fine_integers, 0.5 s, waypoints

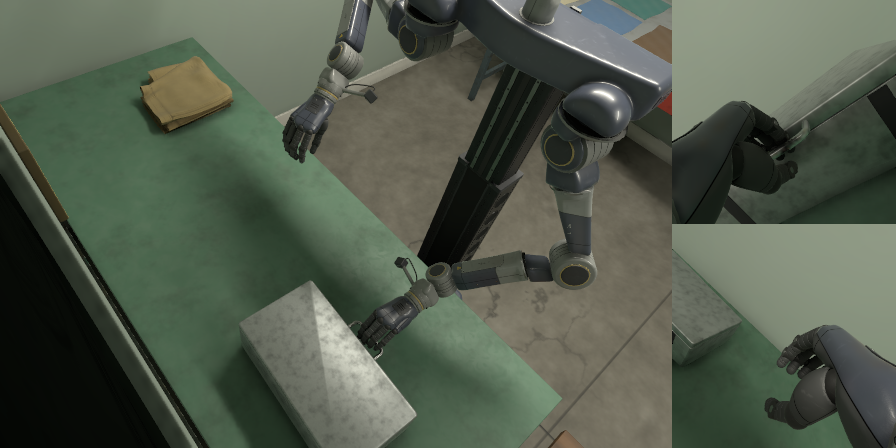R 387 -243 1173, 24 9 -97, 93 26 26, 39, tips 15 20 124, 21 74 125, 4 74 126, -13 74 122, -27 77 109. L 481 145 909, 62 -3 -78, -78 4 -62, 8, tips 15 -36 124, 22 -60 125, 4 -58 125, -12 -57 121, -28 -63 109. Base. Camera 934 405 2041, -43 -41 -80, -77 63 10
38712,-24306,117296,18008,23768,3320,3914,1513,1977,12442,2120,7399,12542,372,7383,12574,-1280,7447,12168,-2746,7659,10911,48146,14538,90946,-17958,18795,-6571,799,1484,-3598,12399,2184,-5960,12549,400,-5833,12502,-1207,-5698,12071,-2781,-6280,10901,0,0,0

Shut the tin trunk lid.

38781,-24316,117272,18010,23768,3309,3887,1508,1956,12442,2117,7406,12540,378,7303,12568,-1275,7370,12165,-2734,7626,10909,47647,14525,91608,-17953,18784,-6566,2351,1471,-2756,12410,2083,-6600,12558,395,-6672,12496,-1255,-6630,12161,-2767,-6926,10898,-3,9,-3
